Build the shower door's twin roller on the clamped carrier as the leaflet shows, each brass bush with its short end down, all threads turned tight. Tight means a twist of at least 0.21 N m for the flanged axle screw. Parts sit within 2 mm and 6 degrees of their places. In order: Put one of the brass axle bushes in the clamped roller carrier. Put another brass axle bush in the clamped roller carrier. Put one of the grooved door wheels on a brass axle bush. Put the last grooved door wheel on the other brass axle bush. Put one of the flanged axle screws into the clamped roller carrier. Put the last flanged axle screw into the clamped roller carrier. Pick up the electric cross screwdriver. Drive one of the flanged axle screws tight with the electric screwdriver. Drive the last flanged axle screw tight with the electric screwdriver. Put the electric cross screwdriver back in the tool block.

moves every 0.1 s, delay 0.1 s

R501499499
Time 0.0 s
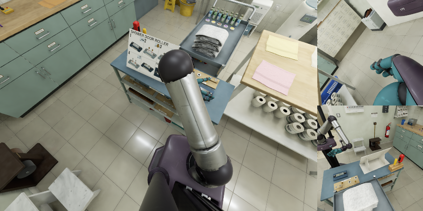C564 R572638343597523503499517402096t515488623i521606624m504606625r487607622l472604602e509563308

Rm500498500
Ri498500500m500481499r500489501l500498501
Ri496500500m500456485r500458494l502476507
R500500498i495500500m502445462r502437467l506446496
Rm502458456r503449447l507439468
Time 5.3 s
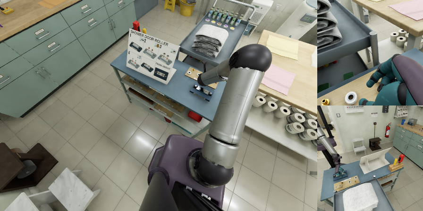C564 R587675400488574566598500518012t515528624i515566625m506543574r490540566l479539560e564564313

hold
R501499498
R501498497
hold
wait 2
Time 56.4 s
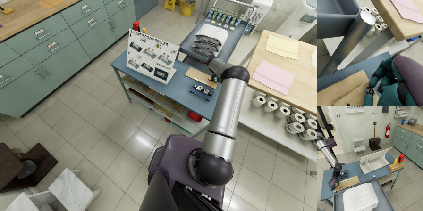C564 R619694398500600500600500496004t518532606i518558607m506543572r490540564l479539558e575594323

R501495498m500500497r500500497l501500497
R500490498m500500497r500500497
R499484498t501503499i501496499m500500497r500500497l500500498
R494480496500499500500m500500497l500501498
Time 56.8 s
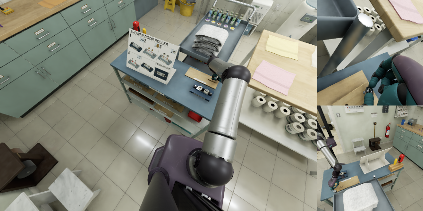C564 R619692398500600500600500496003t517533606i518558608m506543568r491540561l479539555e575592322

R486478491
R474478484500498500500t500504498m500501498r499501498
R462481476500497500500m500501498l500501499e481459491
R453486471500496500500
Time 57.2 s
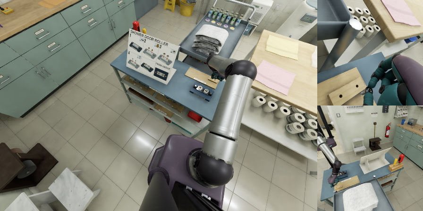C564 R611685394500600500600500498003t518533607i519558608m506544565r490540559l479540553e572581320

R448491468500496500500
R449494469500496500500i500496498r500502499l500501499
R453496471499496500500
R460497475
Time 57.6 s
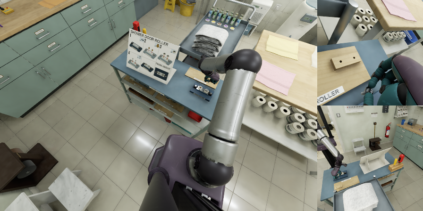C564 R594682384501600501600499503003t518533607i518558608m506544565r490542557l478541552e563569317

R467497479499498501500
R474497483
R480498486500499501500
R486499490500499500500
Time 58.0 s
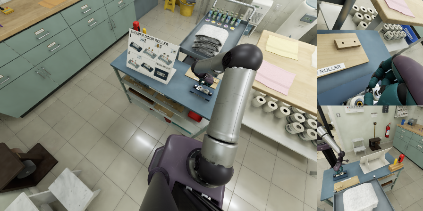C564 R584681379500600500600500505003t518533607i518558608m506544565r490542557l478541552e559564315

hold
R498499497
hold
hold
R499500500
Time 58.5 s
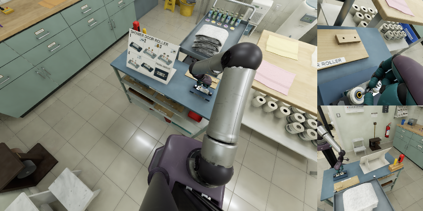C564 R582682377500600500600500506003t518533607i518558608m506544565r490542557l478541552e558563315

R498502501
R498504501
R500505499
R501504498
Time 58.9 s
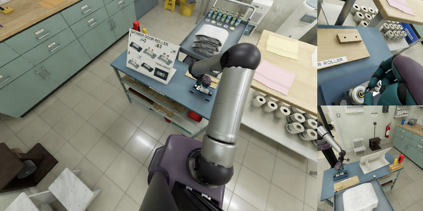C564 R581683378500600500600500506003t518533607i518558608m506544565r490542557l478541552e558564315

R502504497
R502506497
R501509498
R501512499
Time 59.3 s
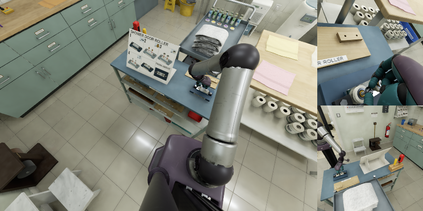C564 R581685377500600500600500506003t518533607i518558608m506544565r490542557l478541552e558566316

R500512499e496509506
R500509499
hold
hold
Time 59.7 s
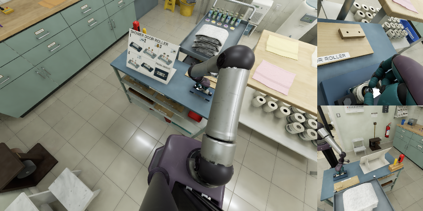C564 R581688378500600500600500506003t518533607i518558608m506544565r490542557l478541552e557568318

Rt501503498
hold
Ri501496498
Rt500501500i500499500
R500499499t500499500i500501500
Rt500496500i500503500
Rt500494501i499505500
Rt500492501i499511500m500499504r500499504l500499502
Rt500495500i499508499m500500506l501497503
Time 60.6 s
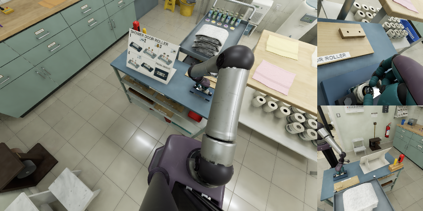C564 R581688378500600500600500506009t518529607i518562608m506544565r490542557l478541552e557568318

Ri500504499m500500506l501498504
Rm500500505r500500502l501498503
Rt500500499m500499504r500500502l500500502
R500498499r500500502l500500502
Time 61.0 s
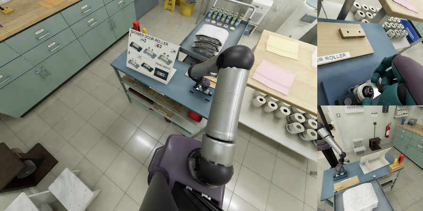C564 R581688378500600500600500506016t518525607i517568607m506544572r490541562l479539556e557568318

R500494499r500500502
R500489500500499500500r500500502l500500502
R498483503500497500500
R495477507500494500500r500499501
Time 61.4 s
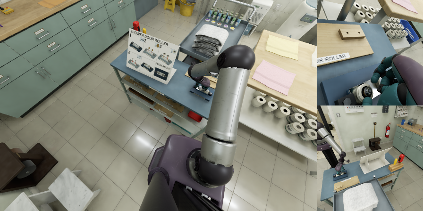C564 R581686378500600500600500506015t518525606i517568607m506543574r490541564l479539559e557566317

R489469515500489500500r500499501
R484463522500484500500
R480459528501480500500r500500501
R480459530501478500500
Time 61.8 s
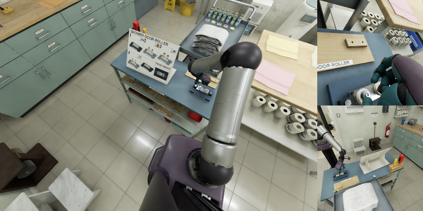C564 R577676384501600499598500520015t518525606i517568607m506543574r490540566l478539559e557561313

R480460529501478501500
R481462528500477500500
R481464527500477500500
R481465527500477500500e503492493
